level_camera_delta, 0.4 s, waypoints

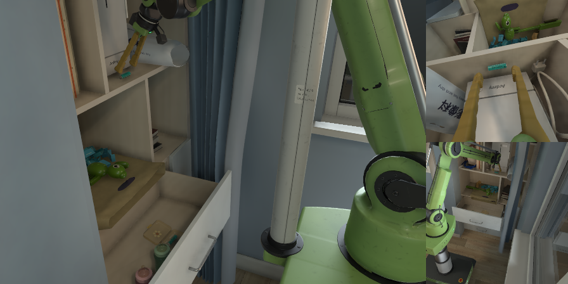R -283 320 1148, -49 85 19, -36 0 -93, 70. Camera 950, 0 47 88, 100 -1 0

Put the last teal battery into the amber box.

R492526501500503500500
